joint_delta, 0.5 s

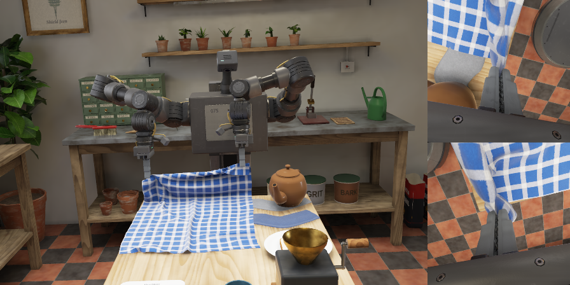R joints 127 44 -121 116 -73 17 -112, 491 -326 977, 10 0 -100, 100 -1 10, 2. L joints 123 7 -105 110 -70 21 -77, 461 44 999, 10 0 -99, -99 0 -10, 2. Torso joints 651. Camera 2132 -11 1501, -97 -3 -24, -2 100 -5

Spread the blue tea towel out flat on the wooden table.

R504506503523494506515498 L492503506520502501519498
